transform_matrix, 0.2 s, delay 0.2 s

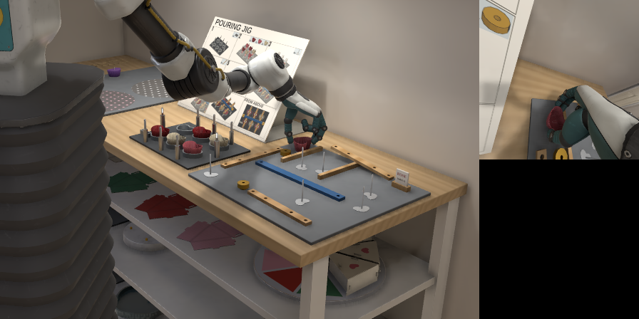R 514 -540 839, 0 1 -100, 29 -96 -1, 46, tips 15 14 124, 24 77 125, 6 74 125, -10 40 66, -21 39 59. Base. Camera -1126 -577 1447, 92 11 -38, 13 -99 1
matrix: 0.957 0.289 -0.005 0.514 0.289 -0.957 0.006 -0.540 -0.003 -0.008 -1.000 0.839; gripper: 0.046; thumb: 0.015 0.014 0.124; index: 0.024 0.077 0.125; middle: 0.006 0.074 0.125; ring: -0.010 0.040 0.066; little: -0.021 0.039 0.059
base: 0.000 0.000 0.000

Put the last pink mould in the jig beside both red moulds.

matrix: 0.957 0.289 -0.005 0.514 0.289 -0.957 0.006 -0.540 -0.003 -0.007 -1.000 0.839; gripper: 0.028; thumb: 0.016 0.029 0.122; index: 0.024 0.070 0.124; middle: 0.006 0.070 0.124; ring: -0.010 0.040 0.063; little: -0.020 0.039 0.056
